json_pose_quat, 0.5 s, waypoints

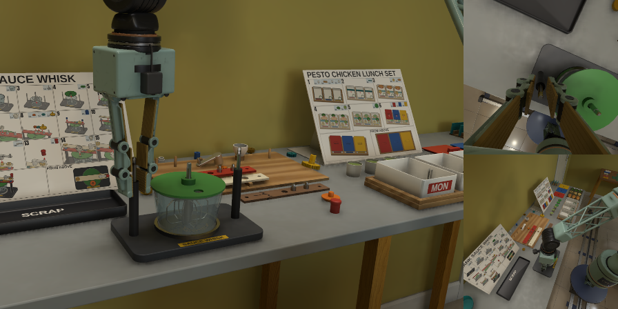R 361 -596 986, 0 0 -100, -97 -26 0, 25. Base. Camera 651 259 1303, -48 -83 -28, -87 48 6
{"arm": {"position": [0.361, -0.596, 0.986], "rotation": [0.000, 0.793, -0.609, 0.000], "gripper": 0.025}, "base": [0.000, 0.000, 0.000]}

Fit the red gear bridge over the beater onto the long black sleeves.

{"arm": {"position": [0.361, -0.596, 0.996], "rotation": [-0.001, 0.795, -0.606, -0.001]}, "base": [-0.001, 0.000, 0.000]}
